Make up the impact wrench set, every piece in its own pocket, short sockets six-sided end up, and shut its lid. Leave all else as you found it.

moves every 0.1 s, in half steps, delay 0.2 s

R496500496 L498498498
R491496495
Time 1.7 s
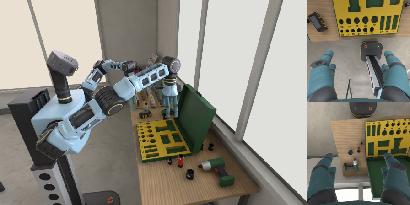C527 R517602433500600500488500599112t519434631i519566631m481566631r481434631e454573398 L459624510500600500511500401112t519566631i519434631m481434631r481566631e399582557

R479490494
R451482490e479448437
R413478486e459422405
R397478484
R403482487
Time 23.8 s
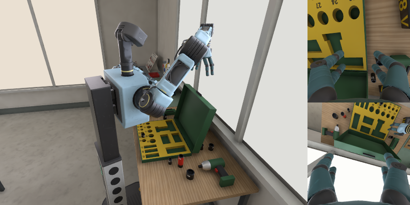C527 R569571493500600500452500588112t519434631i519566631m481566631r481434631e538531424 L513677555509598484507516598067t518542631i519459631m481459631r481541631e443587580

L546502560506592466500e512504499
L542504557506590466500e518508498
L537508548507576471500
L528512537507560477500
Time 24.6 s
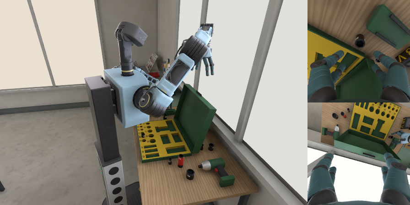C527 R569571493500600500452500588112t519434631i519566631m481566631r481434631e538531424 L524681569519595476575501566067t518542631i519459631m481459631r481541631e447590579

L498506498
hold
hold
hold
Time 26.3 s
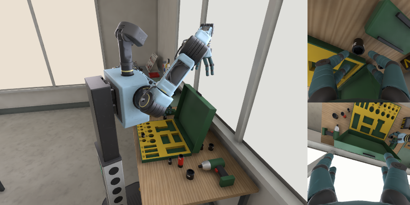C527 R569571493500600500452500588112t519434631i519566631m481566631r481434631e538531424 L525691569520595476576500565035t518525631i519474631m481474631r481526631e450595578

Lt500500499i500500499m500505500r500494500
Lt500494498i500506498m500505499r500495499
Lt500488496i500515495m500513495r500487495
L498500498t500483494i500523491m500519491r500481491
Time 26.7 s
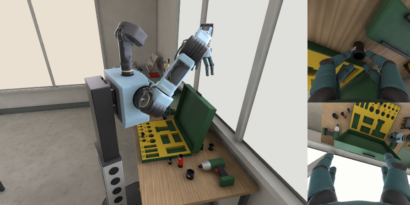C527 R569571493500600500452500588112t519434631i519566631m481566631r481434631e538531424 L525694568520595477576500565028t518522631i519477631m481482631r481517631e451596578

Lt500483494i500525491m500518492r500482492
Li500525490m500511495r500490495
hold
hold
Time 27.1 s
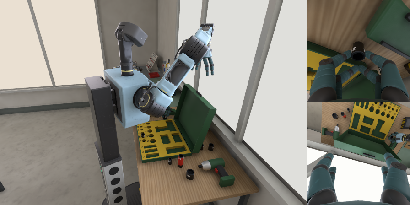C527 R569571493500600500452500588112t519434631i519566631m481566631r481434631e538531424 L525694569520595477576500565026t518519631i519478631m481494626r481506626e451596578

Lm500507496
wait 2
L500472498
L500444498e489472507
L498408496500498500500e473456511
L494388495500492502500e462446512
L485394488501478506500
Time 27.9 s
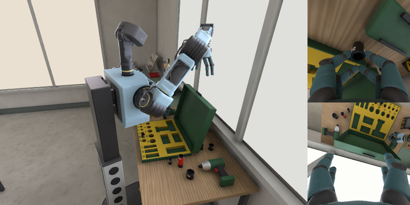C527 R570571493500600500452500588112t519434631i519566631m481566631r481434631e538531424 L525688569520595477576500565026t518519631i519478631m481494626r481506626e449593578

L472416481503460512500
L457448473504438517500
L445472468504420519500
L440488463506408517500
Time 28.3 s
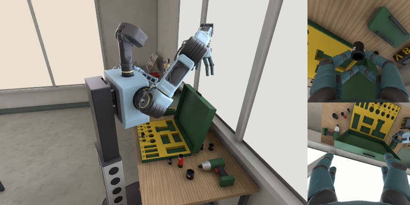C527 R569571493500600500452500588112t519434631i519566631m481566631r481434631e537532425 L521674567520596481564502577026t518519631i519478631m481494626r481506626e442586580

L436496460506402517500
L438500461507400513500
L436502460507398511500
L436502460507398507500e474502497
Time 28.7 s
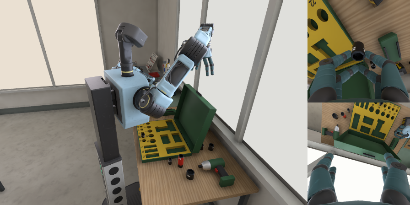C527 R569571493500600500452500588112t519434631i519566631m481566631r481434631e537532425 L512673562517598494520503598026t518519631i519478631m481494626r481506626e435586580

L436502459510398503500
L436502460510398499500
L436502459511398495500
L436502460511400491500
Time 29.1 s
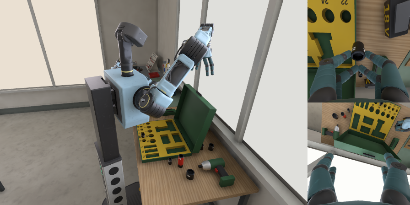C527 R569571493500600500452500588112t519434631i519566631m481566631r481434631e538531425 L502674557515599507468498595026t518519631i519478631m481494626r481506626e431586579

L436502460511400489500
L438504461512402487500
L442510463512408485500
L453522468510424485500
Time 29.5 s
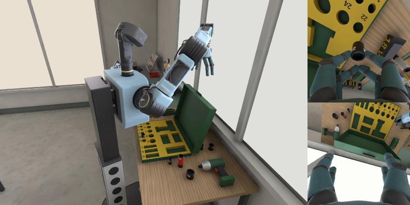C527 R569571493500600500452500588112t519434631i519566631m481566631r481434631e538531425 L493675551512597520424496565026t518519631i519478631m481494626r481506626e428589579

L465534476507444489500e530518501
L478550485
L487558490502484496500
L494546495
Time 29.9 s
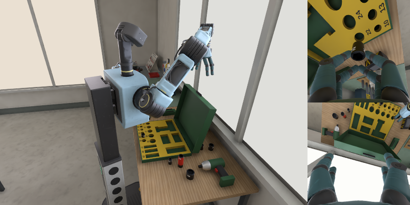C527 R569571493500600500452500588112t519434631i519566631m481566631r481434631e538531425 L486679548510595529407499536026t518519631i519478631m481494626r481506626e432592579

L496528496
hold
hold
hold
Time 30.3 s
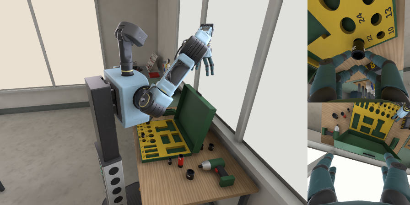C527 R569571493500600500452500588112t519434631i519566631m481566631r481434631e538531424 L486686547510595530406500533026t518519631i519478631m481494626r481506626e435594579

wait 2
L498500498502500498500
L498502498
L496504498
L498508498502500498500
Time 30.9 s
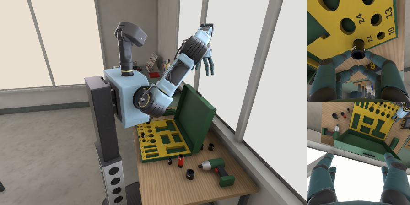C527 R569571493500600500452500588112t519434631i519566631m481566631r481434631e538531425 L486686547510595530406500533026t518519631i519478631m481494626r481506626e435595579

L498510498
L498512496
L498510496
L498510496
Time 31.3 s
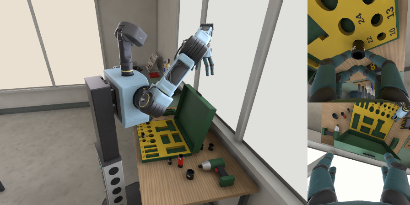C527 R569571493500600500452500588112t519434631i519566631m481566631r481434631e538531425 L485688548511594531406500533026t518519631i519478631m481494626r481506626e436595579

L498510498
L498510498
L500512498
L500510498
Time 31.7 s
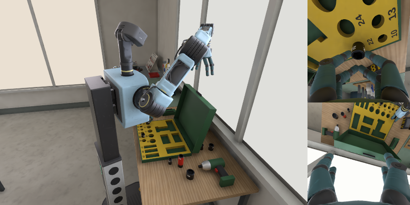C527 R569571493500600500452500588112t519434631i519566631m481566631r481434631e538531425 L485690547511594531406500533026t518519631i519478631m481494626r481506626e437596578

L500508496
hold
hold
hold
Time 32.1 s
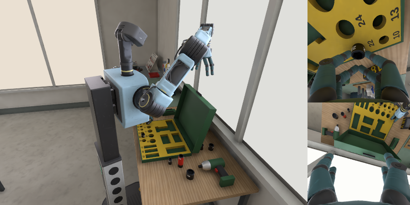C527 R569571493500600500452500588112t519434631i519566631m481566631r481434631e538531425 L485691547511594531406500533026t518519631i519478631m481494626r481506626e438597578

Lt500488496i500519493m500506497r500494497
Lt500496499i500507498m500502499r500498499
Lt500501500i500499500m500499500r500501500
Lt500503500i500497500m500497500r500503500
L498500500t500505500i500495500m500495500r500505500
Lt500506500i500494500m500487503r500513503
Lt500504500i500497500m500486504r500515504
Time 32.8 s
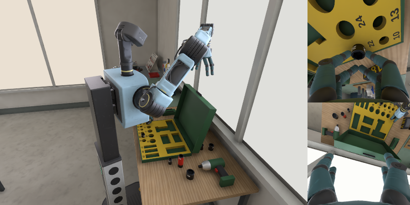C527 R569571493500600500452500588112t519434631i519566631m481566631r481434631e538531425 L486691547511595531406500533031t518522631i519475631m481492626r481508627e438597578

Lt500501500i500501500m500488504r500513504
Lm500492502r500508502
Lm500495501r500505501
hold
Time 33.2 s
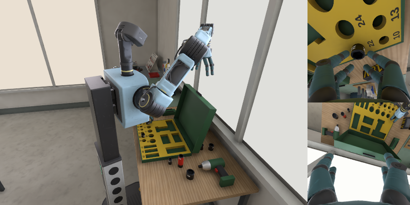C527 R569571493500600500452500588112t519434631i519566631m481566631r481434631e538531425 L485691547511595531406500533038t518527631i519472631m481478630r481522630e437597578

Li500501500
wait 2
L500474496t500512500i500488500m500487500r500513500
L500446498t500524500i500476500m500475500r500524500
L498420500500502502500t500526500i500474500m500473500r500527500
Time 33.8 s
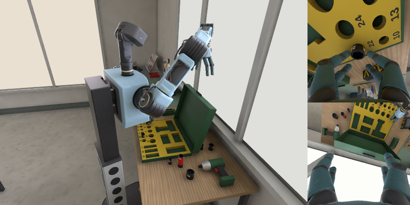C527 R569571493500600500452500588112t519434631i519566631m481566631r481434631e538531425 L485691547511595531406500533040t518529631i519472631m481472631r481528631e437597578

L495410509498506504500
L489424529495518509500i500490499
L480448554488534515500
L468474589481554522500
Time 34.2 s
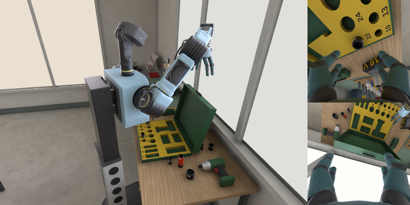C527 R569571493500600500452500588112t519434631i519566631m481566631r481434631e538531424 L485679549510595529407499536090t518554631i519447631m481447631r481553631e429592578

L459492616477570526500
L453502631471580525500
L454506636469582523500
L460510618472574517500
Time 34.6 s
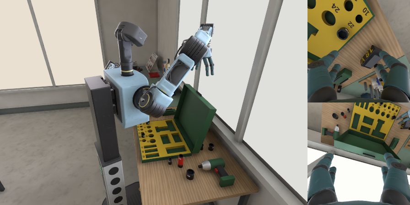C527 R569571493500600500452500588112t519434631i519566631m481566631r481434631e538531425 L479677564505599516423494564093t518554631i519446631m481446631r481554631e411587573

L471516593477558511500
L481530558485538506500
L489538529
L495534509
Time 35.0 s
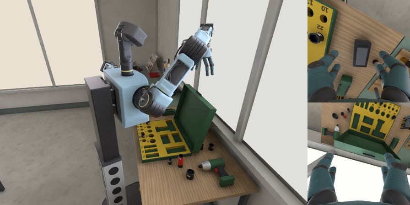C527 R569571493500600500452500588112t519434631i519566631m481566631r481434631e538531424 L474679580500600501449500586093t518554631i519446631m481446631r481554631e408586572

hold
L498508498
hold
hold
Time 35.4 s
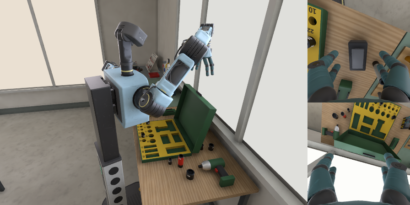C527 R569571493500600500452500588112t519434631i519566631m481566631r481434631e538531424 L474684581499600500452500588093t518554631i519446631m481446631r481554631e410587573

hold
L500514496502502498500t500496500i500506500m500506500r500495500
L502530496
L502548496t500496500r500495500
L502554496t500496500i500506500m500506500r500495500
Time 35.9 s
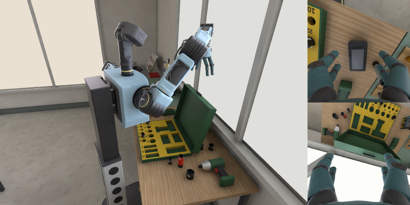C527 R569571493500600500452500588112t519434631i519566631m481566631r481434631e538531424 L474685581500600500453500588086t518552631i519449631m481449631r481551631e411587573

L502550496t500496500i500506500m500506500r500495500
L500540496t500496500i500506500m500506500r500495500
L498524498t500495500i500505500m500506500r500495500
L498512498t500495500i500505500m500505500r500495500
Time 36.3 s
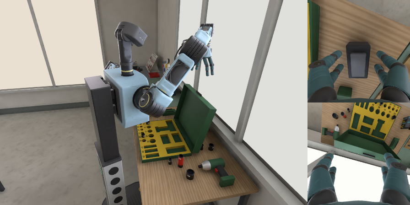C527 R569571493500600500452500588112t519434631i519566631m481566631r481434631e538531424 L474693581500600500453500588075t518547631i519455631m481456631r481546631e416589575

Lt500495500i500505500m500506500r500495500
Lt500495500i500505500m500505500r500495500
Lt500495500i500505500m500505500r500495500
Lt500495500i500505500m500505500r500495500
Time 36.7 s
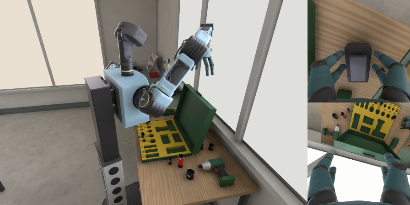C527 R569571493500600500452500588112t519434631i519566631m481566631r481434631e538531424 L474695581500600500453500588064t518541631i519461631m481462631r481541631e417589575

Lt500495500i500505500m500501500r500495500
Lt500495500i500499500m500499500r500495500
Lt500499500i500499500m500499500r500495500
Lt500496499i500508499m500509499r500493499
Lt500485497i500526495m500525495r500478495
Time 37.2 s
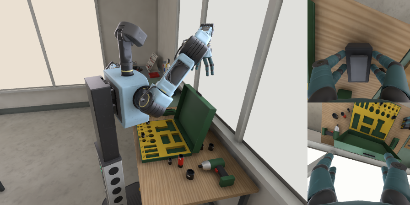C527 R569571493500600500452500588112t519434631i519566631m481566631r481434631e538531424 L474695581500600501453500588056t518536631i519463631m481463631r481536631e417589575

Lt500476493i500539487m500538488r500465488
Lt500474493i500541485m500540486r500461486
hold
Lt500475493
hold
L500492498
L500470498
L500444498
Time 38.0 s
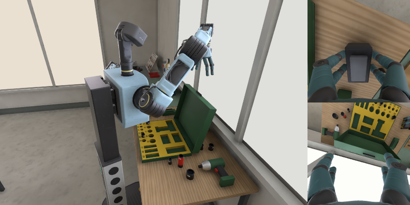C527 R569571493500600500452500588112t519434631i519566631m481566631r481434631e538531424 L474695581500600500453500588051t518533630i519466631m481466631r481533631e417589575

L500412496
L503392488500504500500
L520398470500516500500
L538416448500534500500
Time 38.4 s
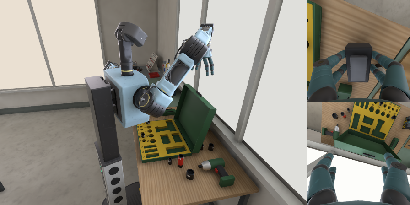C527 R569571493500600500452500588112t519434631i519566631m481566631r481434631e538531424 L474685581500600501453500588051t518533630i519466631m481466631r481533631e411587573

L566446417500554500500
L587468391500572500500
L601486373500584502500e614510541
L606494363500590500500
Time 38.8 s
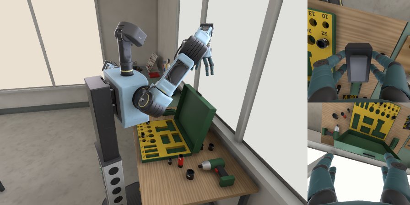C527 R569571493500600500452500588112t519434631i519566631m481566631r481434631e538531424 L482675571500600501474499597051t518533630i519466631m481466631r481533631e413587574

L607498359500592500500
L607500359500592500500
L607500359498592500500
L609500357498592500500e677512482
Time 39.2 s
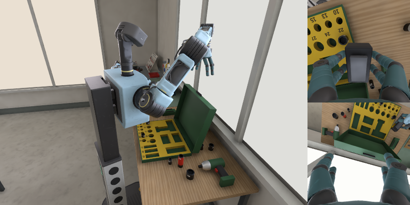C527 R570571493500600500452500588112t519434631i519566631m481566631r481434631e538531424 L499675551499600501521499598051t518533630i519466631m481466631r481533631e436589579

L607500357498592498500e675510464
L609500357498592498500e671510447
L609500357498592498500e663512430
L609500357498590498500e653516415
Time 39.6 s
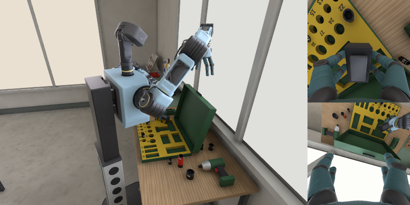C527 R570571493500600500452500588112t519434631i519566631m481566631r481434631e537531424 L515676530499600501565500576051t518533630i519466631m481466631r481533631e463591576

L604504361498588498500e638518405
L597508370498584498500e620520399
L578520396498568498500e591526410
L555530426498548498500e560526430
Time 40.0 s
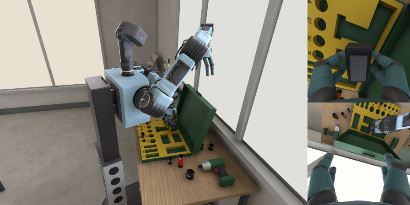C527 R570571493500600500452500588112t519434631i519566631m481566631r481434631e537531424 L531677510499600501592501539051t518533630i519466631m481466631r481533631e485593562

L531546457e534534452
L514556481e515530472
L503546494498504498500
L500528500
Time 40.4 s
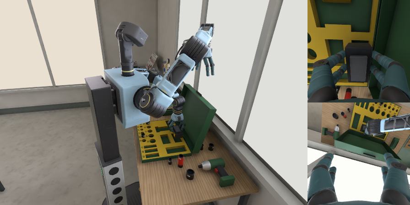C527 R570571492500600500452500588112t519434631i519566631m481566631r481434631e537531424 L539683500499600501598501518051t518533630i519466631m481466631r481533631e493598552

hold
hold
hold
hold
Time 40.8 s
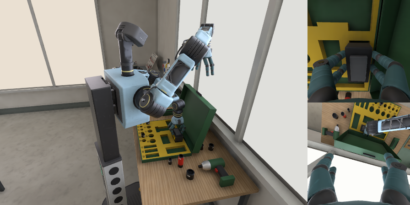C527 R570571493500600500452500588112t519434631i519566631m481566631r481434631e537531424 L539687500499600500598500518051t518533630i519466631m481466631r481533631e493599552

hold
hold
L498496502
hold
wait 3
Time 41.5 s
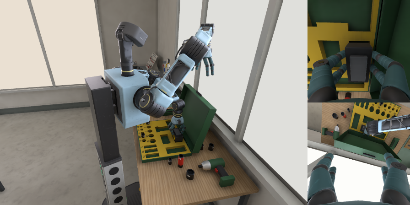C527 R570571493500600500452500588112t519434631i519566631m481566631r481434631e537531424 L539687500500600500598500518051t518533630i519466631m481466631r481533631e493599552

L498498500496500496500
L496500502493500491500
L496500504489500487500
L495500506488498485500
L496500504490498485500
L496504502
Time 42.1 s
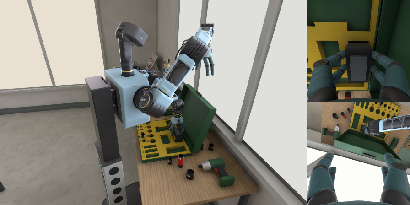C527 R570571493500600500452500588112t519434631i519566631m481566631r481434631e537531424 L539688501504600497598497518051t518533630i519466631m481466631r481533631e490600555

L496506500
hold
L496502500
L494498501
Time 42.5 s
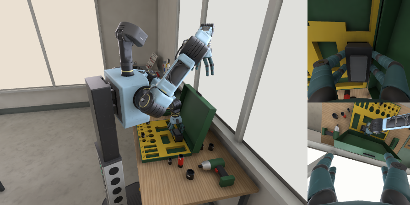C527 R570571493500600500452500588112t519434631i519566631m481566631r481434631e537531424 L539689501509599494598492519051t518533630i519466631m481466631r481533631e489600557

hold
L494498501500500502500
L498500500502500504500
L500502498503500508500
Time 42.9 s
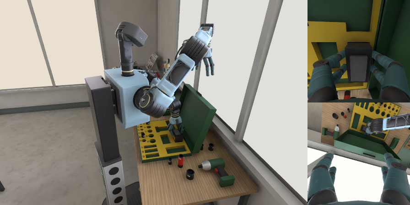C527 R570571493500600500452500588112t519434631i519566631m481566631r481434631e537531424 L538689501509599494598492519051t518533630i519466631m481466631r481533631e488600557

L502504496505500513500
L502504496506500515500
L502506496
L500508496
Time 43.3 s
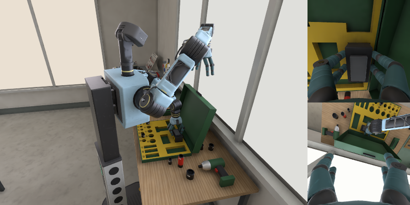C527 R570571493500600500452500588112t519434631i519566631m481566631r481434631e537531424 L538690501505600495598496519051t518533630i519466631m481466631r481533631e490601554

L500510498
L500510498
L500510500500500500500
L498510498
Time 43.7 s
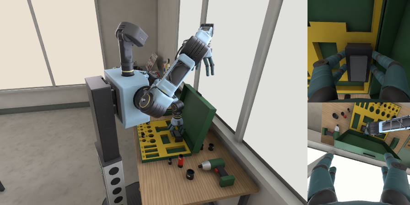C527 R570571493500600500452500588112t519434631i519566631m481566631r481434631e537531424 L539692501501600497598500519051t518533630i519466631m481466631r481533631e492602552

L498508498
hold
hold
hold
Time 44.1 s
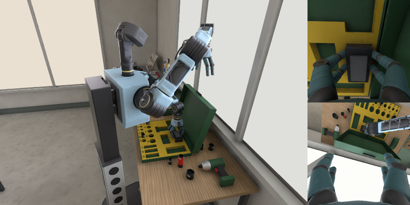C527 R570571493500600500452500588112t519434631i519566631m481566631r481434631e537531424 L539694501501600497598500519051t518533630i519466631m481466631r481533631e492603552

L498500500t500481496i500532490m500531491r500470491
Lt500494499i500511498m500511498r500490498
Lt500501500i500499500m500499500r500501500
Lt500503500i500497500m500497500r500503500
Lt500504500i500496500m500496500r500504500
hold
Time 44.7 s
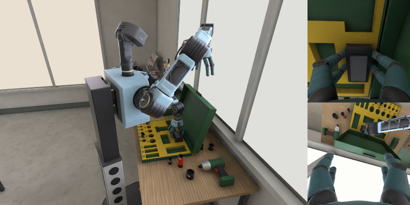C527 R570571493500600500452500588112t519434631i519566631m481566631r481434631e537531424 L539694501501600497598500519056t518536630i519464631m481463631r481536631e492603552

hold
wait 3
L498474500t500502500i500498500m500499500r500502500
L498450500
L496426502i500499500
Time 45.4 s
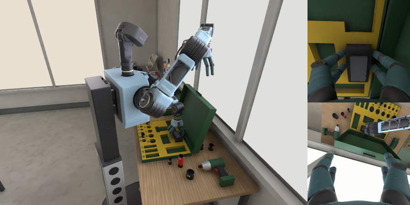C527 R570571493500600500452500588112t519434631i519566631m481566631r481434631e537531424 L539694501501600497598500519061t518539630i519461631m481461631r481538631e492603552

L491422509504502498500
L472432533510506497500e484450534
L453450561519512496500
L431472593529516493500
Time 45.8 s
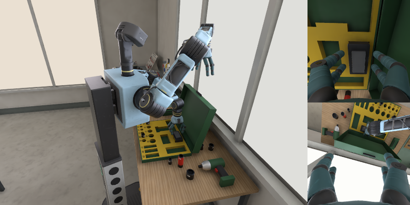C527 R570571493500600500452500588112t519434631i519566631m481566631r481434631e538531424 L538684502502600498598499519064t518540630i519460631m481460631r481540631e490597556

L414488615535520492500
L403500630539520492500
L398506635541522493500
L398510637543522493500
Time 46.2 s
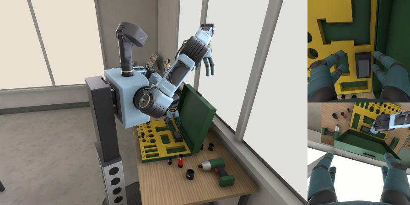C527 R570571493500600500452500588112t519434631i519566631m481566631r481434631e537531424 L529679516506599511599492510064t518540630i519460631m481460631r481540631e482590565

L398512635545522495500e397508555
L398512635545522495500e371534552
L398512635547520497500e354548546
L396512637547520497500e341546534
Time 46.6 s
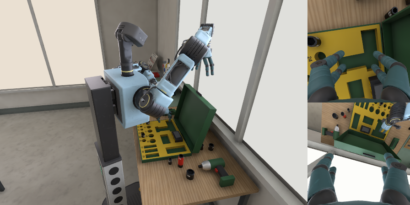C527 R570571493500600500452500588112t519434631i519566631m481566631r481434631e538531424 L514680537513594531599488496064t518540630i519460631m481460631r481540631e467590574

L396514639546518499500e337538520
L396512639548518499500e342526506
L394512639548518501500e352510495
L394512639550518502500e365500487
